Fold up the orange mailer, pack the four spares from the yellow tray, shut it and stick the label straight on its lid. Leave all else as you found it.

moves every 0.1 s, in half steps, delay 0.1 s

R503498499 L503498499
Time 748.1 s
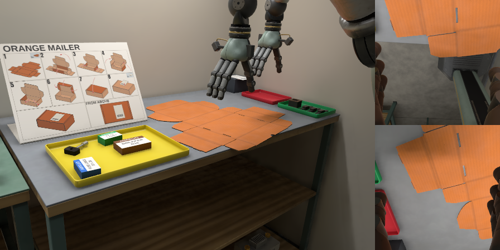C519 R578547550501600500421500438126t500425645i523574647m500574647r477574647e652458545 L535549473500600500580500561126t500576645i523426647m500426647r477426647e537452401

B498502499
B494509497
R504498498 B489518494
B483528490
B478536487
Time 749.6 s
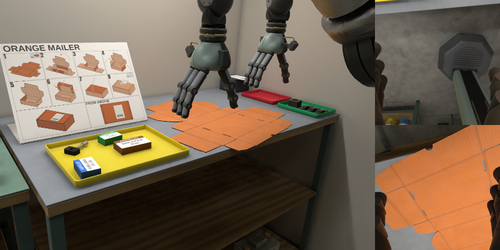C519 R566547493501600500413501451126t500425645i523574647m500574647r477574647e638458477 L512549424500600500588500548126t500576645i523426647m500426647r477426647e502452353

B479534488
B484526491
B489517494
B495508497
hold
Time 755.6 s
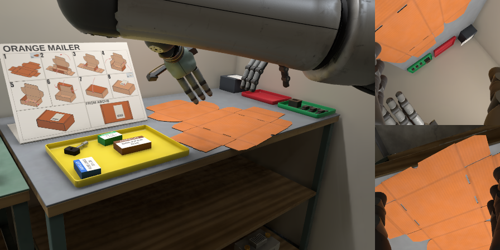C519 R562547483501600500411501454126t500425645i523574647m500574647r477574647e634458464 L502541478532552579454435561126t500576645i523426647m500426647r477426647e476494346

L503488511499498502500e503480518
L502490508499498502500e504480514
L501490505501498503500e503486511
L501492505501498503500e502488508
hold
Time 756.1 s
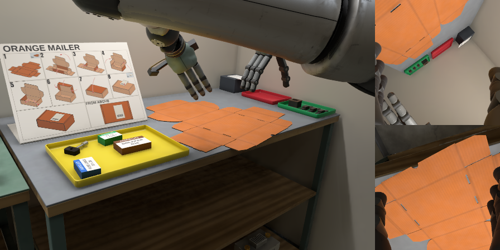C519 R562547483501600500411501454126t500425645i523574647m500574647r477574647e634458464 L502539481530553579454435561126t500576645i523426647m500426647r477426647e477490348

L502496501
hold
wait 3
L504498498
L506496497
hold
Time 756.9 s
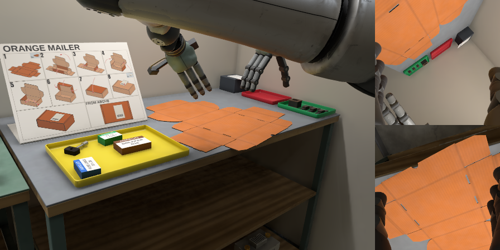C519 R562547483501600500411501454126t500425645i523574647m500574647r477574647e634458464 L502538481530553579454435561126t500576645i523426647m500426647r477426647e477489348

hold
hold
R502504540514482499500 L500508507499496506500t500499500i500501500m500501500r500501500
R500510583527466497500t500501500i500499500m500499500r500499500 L498518515498492511500
R499512598530460496500t500503502i500498501m500498501r500498501 L498524520498490511500t500496502i500502501m500502501r500502501
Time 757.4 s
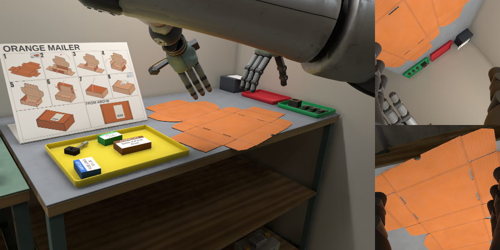C519 R562549495501599512420508440126t500425645i523573647m500573647r477573647e632458463 L502541483524555580455433559126t500575645i523427647m500427647r477427647e477489351

R499512598533460496500t500501500i500499500m500499500r500499500 L498522520498490511500t500499500i500501500m500501500r500501500
R500512597534460497500t500502500e492522514 L498520520500490512500t500497501i500502500m500502500r500502500
R500512597532460497500t500506502i500497501m500497501r500497501e503536527 L499520518500492512500t500500499i500501500m500501500r500501500
R503512599532460497500t500500499i500499499m500499499r500499499e512540532 L499522518500492512500t500499500
R503514599534462497500t500503501i500498501m500498501r500498501e514540531 L498522520500490512500t500495502i500503501m500503501r500503501
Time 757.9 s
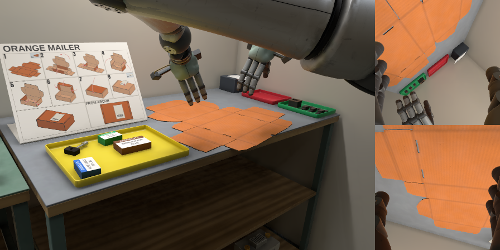C519 R560553523494591540448531421124t500429646i523570647m500570647r477570647e631464467 L500548489512557581457429556126t500572646i523428647m500428647r477428647e478488358

R502512600534460497500t500498498i500501499m500501499r500501499e520542533 L499522518498490511500t500501500i500499500m500499500r500499500
R501512598532460497500t500501500i500499500m500499500r500499500e525542533 L499520518498490511500t500497501i500502500m500502500r500502500
R501512598532460497500t500505502i500497501m500497501r500497501e532550537 L497520517500490512500t500502498i500500499m500500499r500500499
R502514600533460498500t500501499i500499499m500499499r500499499e537560540 L496520519500492512500t500499500i500501500m500501500r500501500
R502514600533460498500t500502500i500499500m500499500r500499500e540566539 L498522520498492511500t500491502i500504501m500504501r500504501
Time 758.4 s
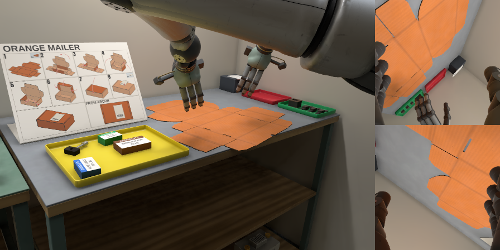C519 R559557551477577560480556420120t500431646i523569647m500569647r477569647e639476477 L498554495499559581460425553123t500571646i523430647m500430647r477430647e479488366

R505514600533460498500t500497498i500501499m500501499r500501499e541570537 L498524520498490511500t500499499i500501500m500501500r500501500
R503514599532460497500t500499500i500500499m500500499r500500499e534570529 L499524518500490512500t500498500i500501500m500501500r500501500
R503516594532462497500t500504501i500497501m500497501r500497501e522568522 L498526515500492512500t500504498i500499499m500499499r500499499
R501524579526468499500t500501500i500499500m500499500r500499500e508566514 L496532514499494509500t500501500
R497536561521476500500t500500499e495572509 L495538513499494506500t500495501i500502501m500502501r500502501
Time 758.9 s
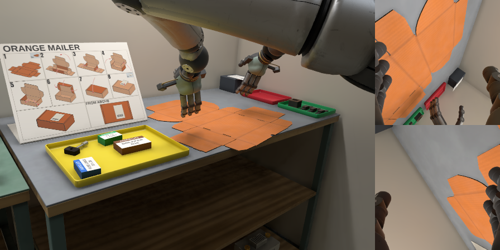C519 R558561574459562567505575434118t500432646i523567647m500567647r477567647e647493483 L497562499488559580463423551120t500569646i523432647m500432647r477432647e482489375

R493548535511486502500e483568502 L493548512t500500499i500501500m500501500r500501500
R493554517 L492552509t500501499
R495534504 L495534501
R499510497 L499508497i500499499m500499499r500499499
L502496497
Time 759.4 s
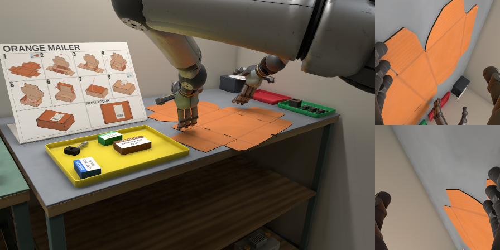C519 R556572580454559567509578438120t500430645i523568647m500568647r477568647e644503484 L495572502486559579463423551119t500569645i523433647m500433647r477433647e483494379

hold
hold
hold
R502498497 L500498500
R503496495 L500498500
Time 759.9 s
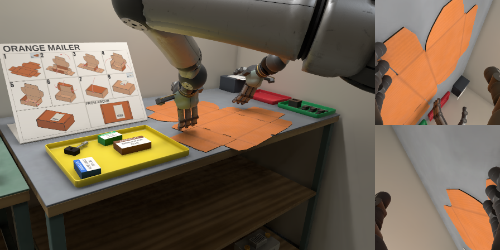C519 R556572580454559567509578438120t500430645i523568647m500568647r477568647e644503484 L495572502486559579463423551120t500569645i523432646m500432646r477432646e483494379

hold
hold
hold
R500510496 L498504499
R501520494 L494512499
R501524494500502500500 L494516499502502501500e497524501
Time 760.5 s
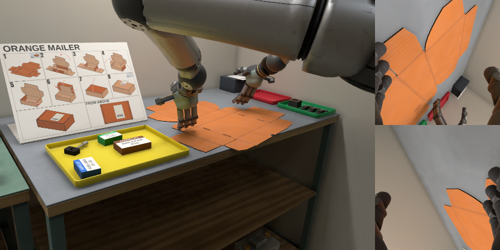C519 R556573579454559567509578438120t500430645i523568647m500568647r477568647e644504484 L494573502486559579463422551120t500569645i523432646m500432646r477432646e483495380

R500522496 L494514499e496530500
R500514496 L495510497
hold
Ri500504499 Li500495499m500499500
Li500494499
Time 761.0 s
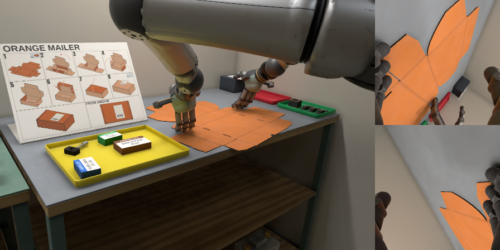C519 R556576578455559567508577437120t500430645i523565648m500568647r477568647e642506483 L493574502486559580463422551119t500569645i523436647m500433647r477432646e482498379

R504506498i500505499 L501506498i500493499m500498500
R519502483i500506498 L513502494i500492499
R540498467i500507498 L528500484m500497500
R567496448i500509497 L548498472i500490497
R585498433i500509497 L558498467i500489497
R592498428e606470504 L561500466i500489496m500497499
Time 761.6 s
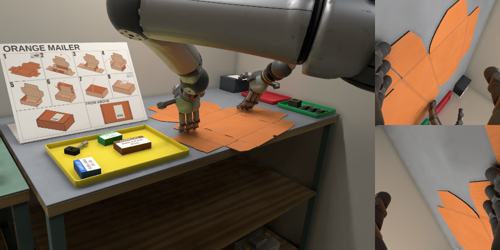C519 R565576571455559567508578438120t500430645i523566647m500568647r477568647e662499487 L499574498486559580464422551119t500569645i523435648m500433647r477432646e481498377

R590502432i500507498e606488496 L557502469i500490496
R583502437e603502490 L551502472i500490496m500500499
R577502443 L545504475m500501500
R560502456 L536504482
R539504469501500498500i500506498 L527504485
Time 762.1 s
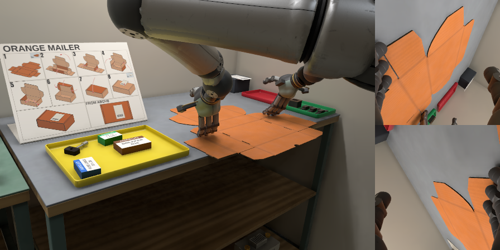C519 R587575554455559567508578438120t500430645i523568646m500568647r477568647e687497484 L513574491486558580464422551121t500569645i523433647m500431646r477432646e482498378

R520504481
Li500490497
R504502498
hold
R505498496t500502500i500502499m500499500r500499500 L504498498t500498500i500496498m500502500r500503500
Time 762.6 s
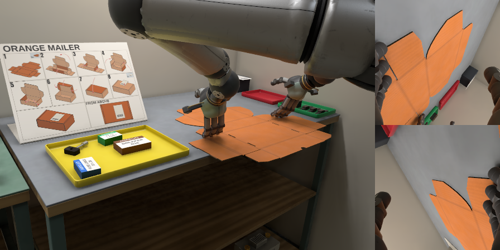C519 R591575552455558567508578438120t500430645i523568647m500568647r477568647e690497483 L515574490486559580464422551120t500570645i523433647m500432647r477432646e482498378

R504474489499498497500t500506500i500496500m500495500r500495500 L508478498498494496500t500495500i500503499m500505500r500506500
R503452471499496495500t500509500i500491500m500492500r500492500 L514458499496486491500t500491500i500508500m500508500r500509500e514470524
R504464438495494488500t500511500i500487501m500490500r500490500 L527466502490468481500t500489500i500513501m500510500r500510500
R507494405493492480500t500509500i500487500m500489500r500489500e499468495 L537490503484450472500t500491500i500513501m500511500r500511500
R506510393492490477500t500507500i500488500m500489500r500489500e487472499 L541508505481442468500t500493500i500512500m500511500r500512500
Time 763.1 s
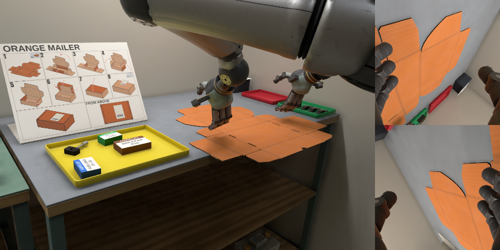C519 R592570539458565563518575436099t500441645i523557647m500557647r477557647e692491482 L520569491478567571442433546099t500559645i523443647m500443647r477444646e488492389

R506514390492490477500t500505500i500489500m500489500r500489500e478474501 L540512507481440468500t500495500i500512500m500512500r500512500
R505514387492490474500t500505500i500495500m500496500r500496500e467476504 L541514505481440468500t500495500i500511500m500512500r500512500
R503512386492490474500t500506500i500496500m500496500r500496500e453472505 L542512503481440468500t500494499i500511500m500512500r500512500e577490579
R503512386491490476500t500503500i500499500m500500499r500500499e443468506 L540514502480440467500t500492499i500512500m500512500r500511500e580474565
R505512387491490476500t500504501i500495500m500495500r500495500e433468505 L539512504482440467500t500491500i500505500m500505500r500505500e581464556
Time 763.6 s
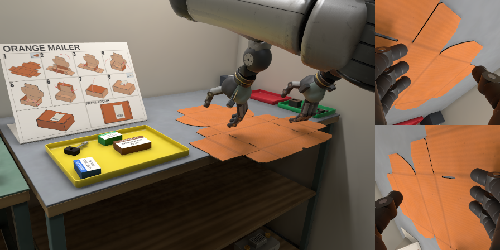C519 R595574505468578554542562434082t500448645i523547647m500548647r477548647e684483482 L533574492471588539406466508072t500550645i523461647m500461647r477462646e507489411

R505514387492488474500t500499500i500499500m500499500r500499500e422470503 L539512504482440467500t500490500i500505500m500505500r500504500e575468546
R502514388492488474500t500503499m500499500r500499500e409472501 L536512505482442467500t500489500i500503500m500503500e570478538
R501516390492490474500t500503499i500499500m500498500r500498500e401476496 L536514505482442467500t500490500e561496535
R502520397492492477500t500514499i500494500m500493500r500493500e400484493 L536516505482442467500t500495500i500505500m500505500r500505500e554508531
R496538424495494485500t500501500i500501500m500501500r500499500e412508496 L536516502482442467500t500499500i500501500m500501500r500501500e544526528
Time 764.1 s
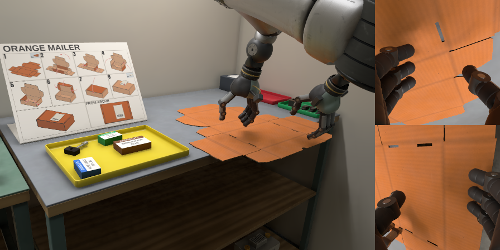C519 R597579480481586547560548436075t500452645i523544647m500544647r477545647e660476481 L542578494486598513408491463057t500539645i523465647m500465647r477465646e524484421

R488556454498496492500t500501500m500502500r500502500 L533518503481446468500t500498500e535532523
R481558485t500497500 L524530502489466480500e525528517
R474544508498500499500r500502500 L512540500496488491500e512526511
R470522529 L505544496
R467500537i500499500m500499500 L502542497t500499500
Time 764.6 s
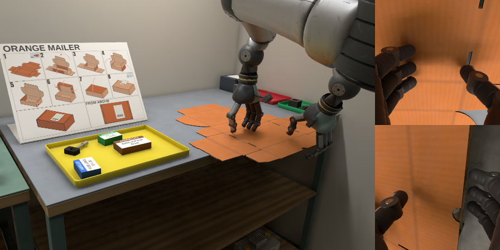C519 R591591478484588545562545436076t500453645i523546647m500546647r477546647e648483482 L548587495501600502420502440054t500538645i523466646m500467646r477466646e529491425

R481472521499500502500 L499528495502500501500
R496452507498500503500t500502500i500499500m500498500r500498500 Lm500498500
R498442508494500510500t500501500i500499500m500499500r500499500 Lt500499500
R495440516489500515500t500507500i500496500m500496500r500496500 Li500499501
R490446525487500515500t500516499i500491500m500492500r500492500 Lt500499501i500499502m500498501
